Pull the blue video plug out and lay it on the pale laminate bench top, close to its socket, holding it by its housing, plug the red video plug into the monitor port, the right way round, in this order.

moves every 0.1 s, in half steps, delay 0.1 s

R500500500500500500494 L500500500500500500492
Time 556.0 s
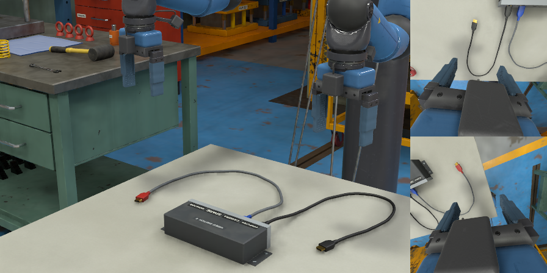C520 R465596591500600500435500576094e511551655 L562602528500600500434500575094e601569593

R495494503496500499500 L485494500499498502500
R490486507488498499482 L464486502497496503477
R482476514478498498500 L439476504495494505500
R472468519470498496472 L413466505492490506465
R467464522466498497500 L401460506492488508500
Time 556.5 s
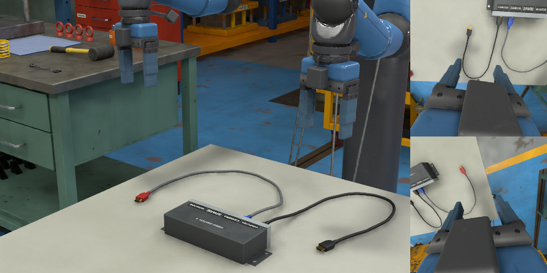C520 R460590594502598481434516573064e510554661 L546596528496600495430501571055e595566591

R467462522466498497488 L399460505492490508478
R469460521466496497500 L401462504492490508500
R470460519464496496489 L404462502493488509492
R469460521466498495500 L418468502493490509500
R469460521466498495495 L441476502494494507500
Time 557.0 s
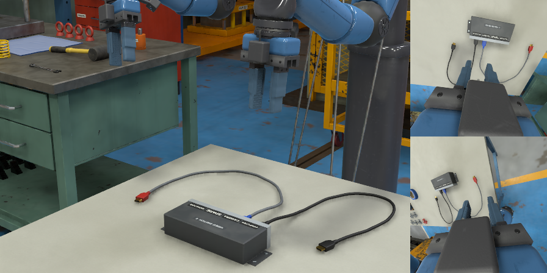C520 R451578600507586450433541562036e506559673 L521587529490599487423501564033e581559588

R474466518471498498500 L466486501
R484474514480498498500 L487494501499498502500
R492484508488498499500 L500498500
hold
hold
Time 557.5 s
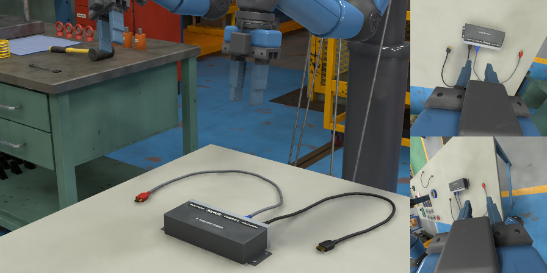C520 R447574602509579439433550554036e504559678 L518585529489598486422500563033e579558587

hold
hold
R499502502 L499502502
R499510502e500512500 L499510502e500512500
R500520500e500524500 L502522501e500524500
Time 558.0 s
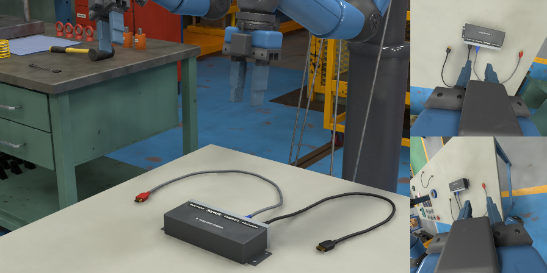C520 R447576602509579439433550555036e504560678 L518588530489598486422500563033e579559587

R500530500e500534500 L502532499e500534500
R501540498e502540501 L501540498e500538500
R500550500e503544503 L500548500e501542502
R500550500e503544503 L499550502e501542502
R500542500e502542501 L499544502e502542501
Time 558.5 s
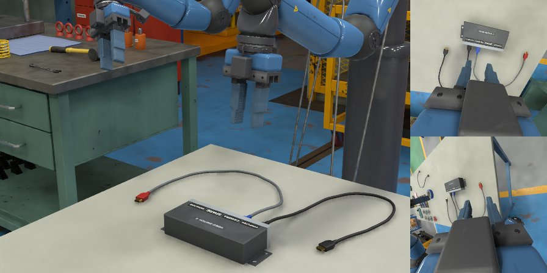C520 R447587602509579439433550555036e505571678 L518599529489599487422500563033e579570588

R500538500e500542500 L500538500e500540500
R500538500e500542500 L500538500e500540500
R500540500e501542502 L500540500e500540500
R500542500e501542502 L500540500e500540500
R501538502e502540501 L500538500e500540500
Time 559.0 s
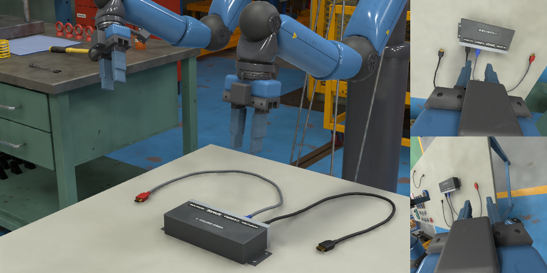C520 R447599602509579439433550555036e505583678 L518610529489598487422500563033e579581588

R501538502e502540501 L502538501e500540500
R500540500e500540500 L502540501e500540500
R500540500e500540500 L500540500e500540500
R500538500e500540500 L500538500e500540500
R500536500e500540500 L500536500e500540500
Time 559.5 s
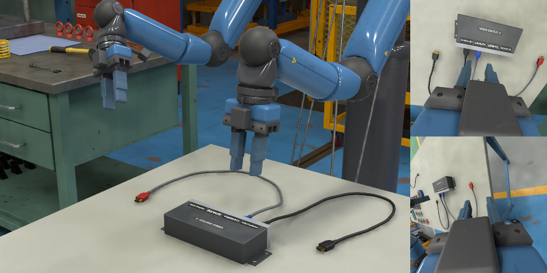C520 R447610602509579439433550555036e505594678 L518621529489598486422500563033e579592588

R500538500e500540500 L500538500e500540500
R500540500e502540501 L500540500e500540500
R500540500e502540501 L502540501e500540500
R502538501e500540500 L502538501e500540500
R502532501e500540500 L500532500e498538499
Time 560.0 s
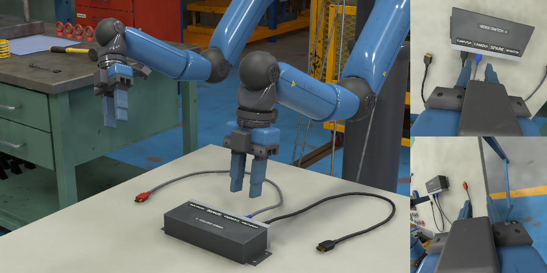C520 R447621602509579439433550555036e505605678 L518633529489598487422500563033e579604588

R500522500e496534499 L500522500e497534497
R500512500e498520499 L500512500e498520499
hold
hold
hold
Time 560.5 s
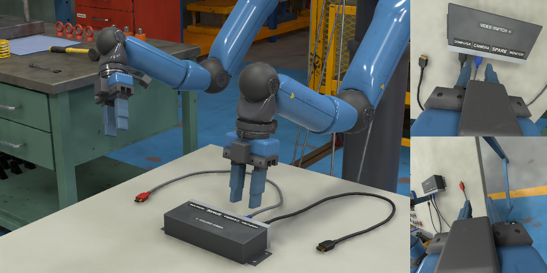C520 R447624602509579439433550555036e504610678 L518636529489598486422500563033e579608587

hold
hold
L498510499505502497500
L497520497508502494500
L497528495509500490500
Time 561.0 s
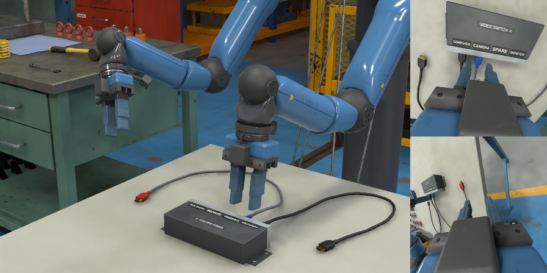C520 R447624602509579439433550555036e504610678 L517638529491599490423500563033e578607586

L499532496511500491500
L499530498
L501524498
L502512501
hold
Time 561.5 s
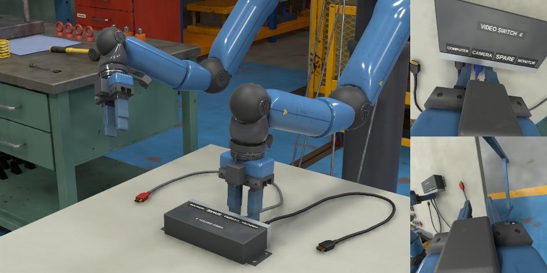C520 R447624602509579439433550555036e504610678 L517645528495600495423500563033e577605584

hold
L500500500500500500467
hold
hold
hold
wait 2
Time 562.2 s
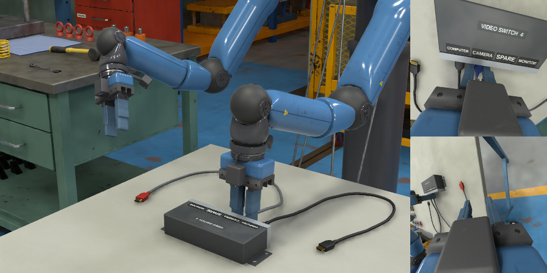C520 R447624602509579439433550555036e504610678 L517645528495600495423500563019e577605584

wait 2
L504500507
L511500513
L516500519
L518498524
L518498524
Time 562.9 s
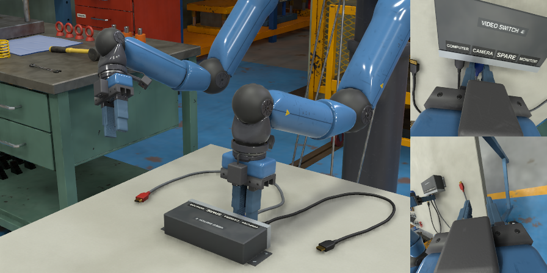C520 R447625602509579439433550555036e504610677 L519645530495600494423500563019e579608587

L516500517
L514510516
L516518519
L511520513
L507518506
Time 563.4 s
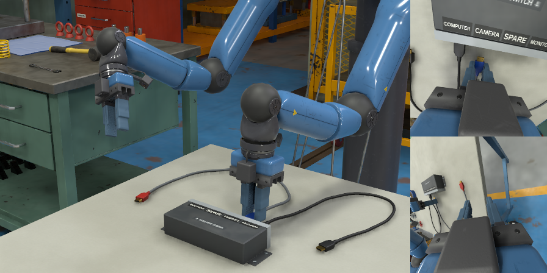C520 R447624602509579439433550555036e504610678 L523648535495600495423500563019e583612591

L503510503
hold
hold
hold
L500500500500500500515
hold
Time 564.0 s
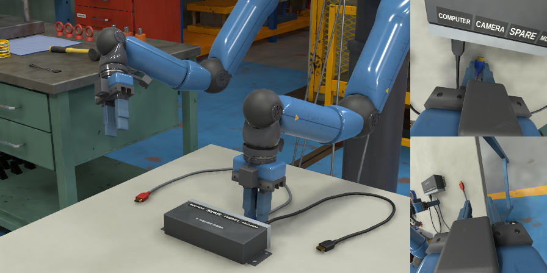C520 R447624602509579439433550555036e504610678 L523650536495600495423500563019e583612591

hold
hold
hold
hold
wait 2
L500488500498500501500
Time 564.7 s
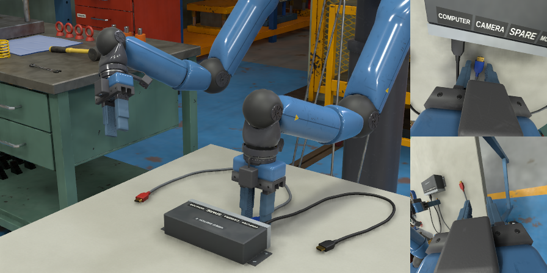C520 R447624602509579439433550555036e504610678 L523650536495600494423500563034e583612591

L500468500495500505500
L486454506490500507500
L462450518487496509500
L436462530490494507503
L419484536495492505500
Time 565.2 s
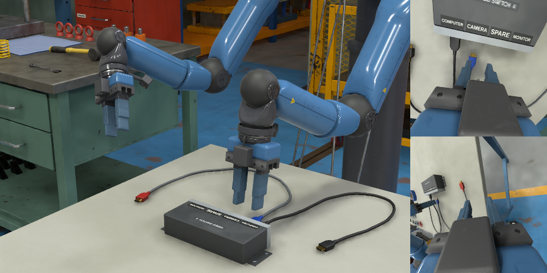C520 R448624602509579439433550555036e504610678 L515639539489598486421500562034e580612594

L411498537497492503504
L408502539498492501500
L410502539498492501500
L412500540497492503500
L412500540497490503504
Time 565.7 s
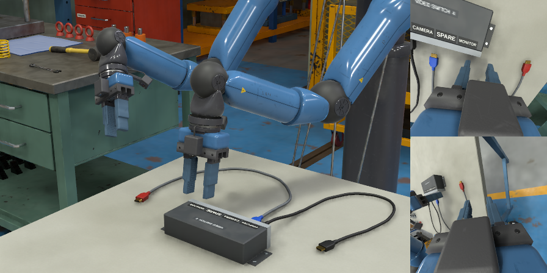C520 R447624602509579439433550555036e504610678 L488640551489598482416501554042e565603596

L410502539499490504500
L410502539499492504500
L413500538497492503500
L427500532498494501500
L448500523499496502500
